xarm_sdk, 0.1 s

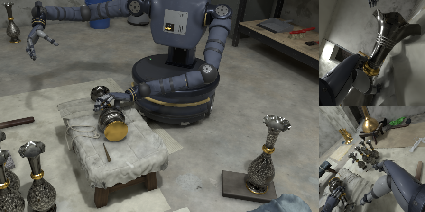R 529 -504 490, 25 81 -54, 87 -43 -24, 96, tips 15 -12 123, 21 106 124, 4 106 125, -13 107 122, -28 104 102. L 618 -168 277, 75 -22 -62, -33 69 -65, 63, tips 19 -8 123, 21 -87 126, 4 -86 125, -13 -87 122, -27 -86 110. Camera 1656 392 1056, -81 -24 -53, -31 95 6
right.set_servo_cartesian([528.8, -503.6, 490.4, -156.2, -54.0, 44.2])
right.set_gripper_position(850)
right.move_thumb(15.0, -12.1, 123.1)
right.move_index(21.1, 105.7, 124.2)
right.move_middle(4.0, 106.4, 125.3)
right.move_ring(-12.5, 106.7, 121.6)
right.move_little(-28.1, 104.4, 102.2)
left.set_servo_cartesian([618.0, -167.9, 277.4, -133.8, 26.3, -129.4])
left.set_gripper_position(562)
left.move_thumb(18.8, -8.0, 123.0)
left.move_index(21.2, -86.7, 125.6)
left.move_middle(3.8, -86.2, 125.1)
left.move_ring(-12.8, -87.1, 122.0)
left.move_little(-26.8, -85.7, 110.2)

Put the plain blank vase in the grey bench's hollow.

right.set_servo_cartesian([528.7, -503.8, 490.2, -156.2, -54.2, 44.2])
right.move_thumb(14.9, -12.0, 123.1)
right.move_index(21.1, 105.6, 124.3)
right.move_ring(-12.6, 106.7, 121.6)
left.set_servo_cartesian([616.7, -167.4, 277.8, -133.8, 26.3, -129.4])
left.set_gripper_position(750)
left.move_thumb(14.8, 6.0, 123.0)
left.move_index(21.2, -98.8, 125.6)
left.move_middle(3.8, -99.2, 125.1)
left.move_ring(-12.8, -100.1, 122.0)
left.move_little(-27.9, -98.7, 105.2)
